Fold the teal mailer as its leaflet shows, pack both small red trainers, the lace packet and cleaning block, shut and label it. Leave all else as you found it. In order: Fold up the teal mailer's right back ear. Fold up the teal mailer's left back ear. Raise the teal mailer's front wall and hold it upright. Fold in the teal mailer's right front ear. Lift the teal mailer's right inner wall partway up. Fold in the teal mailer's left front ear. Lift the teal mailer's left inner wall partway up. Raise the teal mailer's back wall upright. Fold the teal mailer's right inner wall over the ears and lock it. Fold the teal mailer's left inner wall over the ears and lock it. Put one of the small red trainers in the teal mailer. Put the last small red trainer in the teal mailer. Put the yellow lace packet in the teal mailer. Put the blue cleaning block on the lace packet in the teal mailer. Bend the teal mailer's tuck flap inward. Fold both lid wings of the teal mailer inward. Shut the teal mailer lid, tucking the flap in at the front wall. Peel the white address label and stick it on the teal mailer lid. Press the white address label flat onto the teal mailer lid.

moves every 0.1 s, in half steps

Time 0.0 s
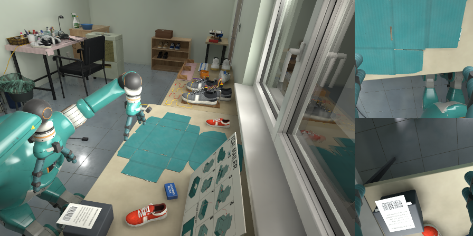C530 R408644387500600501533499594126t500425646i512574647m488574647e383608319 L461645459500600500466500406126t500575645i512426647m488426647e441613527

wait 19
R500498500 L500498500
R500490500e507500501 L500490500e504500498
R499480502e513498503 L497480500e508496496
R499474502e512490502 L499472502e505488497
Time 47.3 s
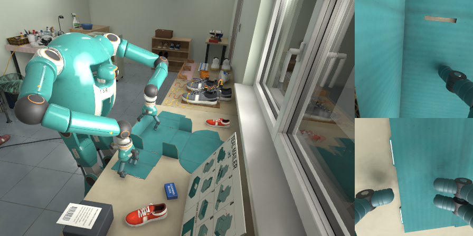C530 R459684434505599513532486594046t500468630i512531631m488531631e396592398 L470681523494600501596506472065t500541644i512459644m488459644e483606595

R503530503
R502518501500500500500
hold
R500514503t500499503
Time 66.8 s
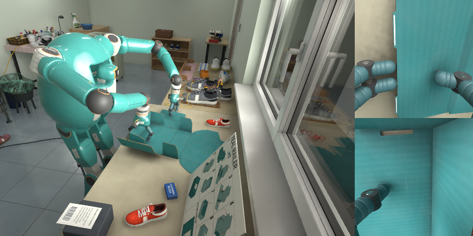C530 R463681496494600502406494533065t500459643i512541643m488541643e436598430 L505685571496599487468486406045t500532630i512470630m488471630e472589634

L493504468
L489482467e510488488
L484466476
L481450479
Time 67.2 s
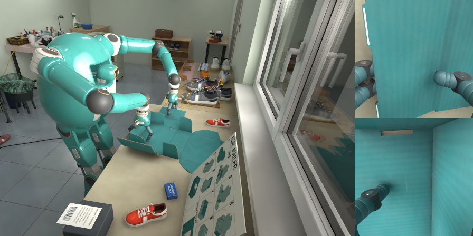C530 R463681496494600502406494533065t500459643i512541643m488541643e436598430 L503681566496599487468486406046t500532630i512469631m488469630e474587632

L479438475
L476430467
L474422457
L473424445
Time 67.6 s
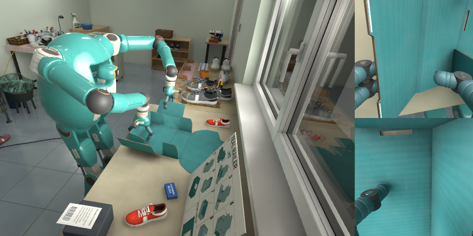C530 R463681496494600502406494533066t500458643i512542643m488541643e436598430 L496664558496599487468486406047t500532630i512468631m488468631e474581632

L475430434
L475438424499500502500m500501500
L476450417495500503500i500501500e526486454
L474460413490500505500e526492448
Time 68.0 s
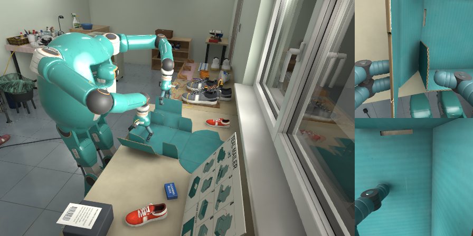C530 R463681496494600502406494533066t500459643i512542643m488541643e436598430 L491652544495599485468484407047t500532630i512468631m488468631e479577624

L474474410489500504500e525502445
L474490410485500506500e523514448
L474504410481500507500
L478522421477500509500i500501500m500501500
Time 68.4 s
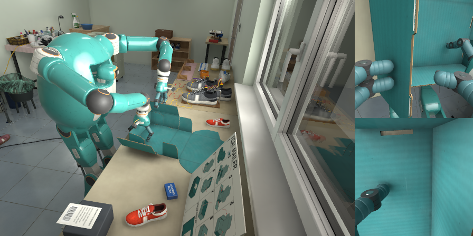C530 R463681496495600502406494533066t500459643i512542643m488541643e436598430 L484649522491596473469471409047t500532630i512469631m488469631e484579613

L482542438474500509500
L490524463482500506500
L501474496500500500500i500502500m500501500
L510438513512500495500m500501500
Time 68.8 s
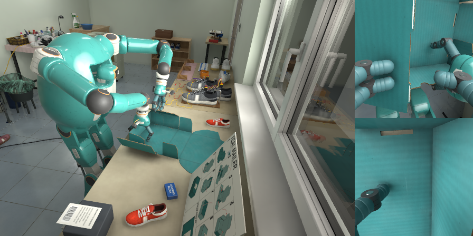C530 R463681496494600502406494533066t500459643i512542643m488541643e436598430 L482648517489593466470464412046t500532630i512469631m488469631e485583611

L510436516519500493500
L517460514525500492500t500496500i500505500m500505500
L535488511531500492500i500501500m500505500
L558510512535500490500t500495500i500499500m500499500
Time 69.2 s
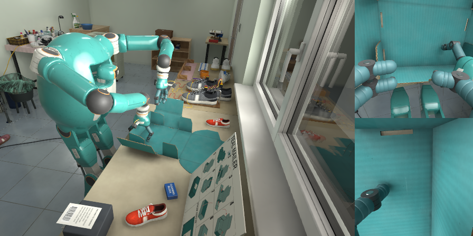C530 R463681496494600502406494533066t500459643i512542643m488541643e436598430 L487641520495599485468484407040t500529630i512472631m488473631e486575605

L574520515533500489500t500495500m500497500
L587530518525500492500
L592538518514500496500t500497500
L592546515t500498498i500505499m500505499e503518481
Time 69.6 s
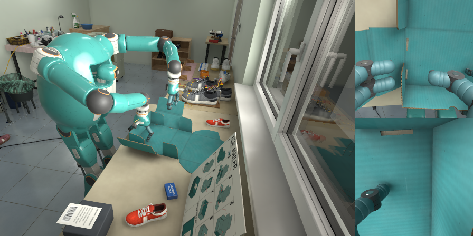C530 R463681496494600502406494533066t500459643i512542643m488541643e437598430 L505648524499600500468500405038t500525630i512470631m488470631e488576596

L590554511t500499500i500503500m500503500
L581566506i500505500m500505500
L564582502t500502500i500502500m500502500
L544584495t500495497i500507498m500506498
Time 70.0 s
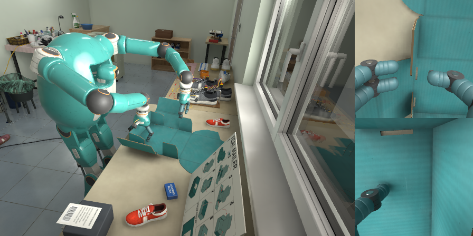C530 R463681496494600502406494533066t500459643i512542643m488541643e436598430 L520663526499600500468500405033t500525629i512475630m488475630e488583591

L525576492t500499500i500503500m500503500
L512554492t500496499i500505499m500505499
L505526497t500502502i500499501m500500501
hold
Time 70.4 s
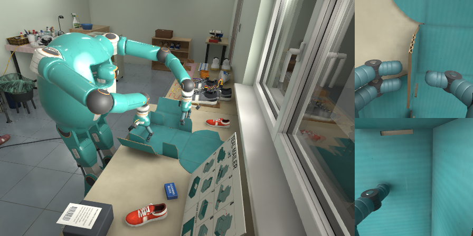C530 R463681496494600502406494533066t500459643i512542643m488541643e437598430 L523672524500600500468500405027t500522629i512478630m488478630e488590586

hold
hold
hold
Lt500496500i500504500m500504500
Lt500495500i500505500
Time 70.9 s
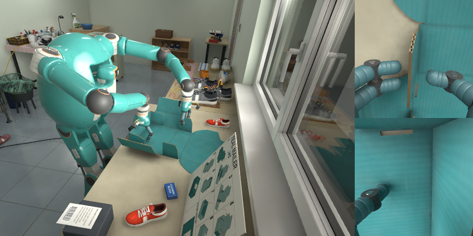C530 R463681496494600502406494533066t500459643i512542643m488541643e436598430 L522672524500600500468500405028t500523630i512478630m488478630e487590586

Lt500495500m500505500
Lt500497500i500505500m500505500
Lt500498500i500505500m500505500
Lt500498500i500505500m500505500
